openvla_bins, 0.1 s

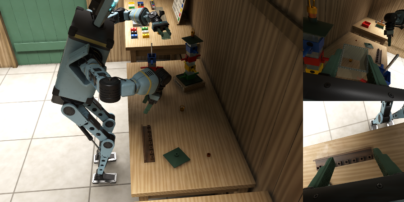R -33 29 1586, -43 73 53, -7 -61 79, 80. L 98 -451 1957, 38 70 -60, -92 22 -32, 47. Base. Camera 1968, -1 -79 -61

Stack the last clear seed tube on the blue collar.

128 128 128 128 128 128 186 124 128 121 134 134 133 89 128 128 128
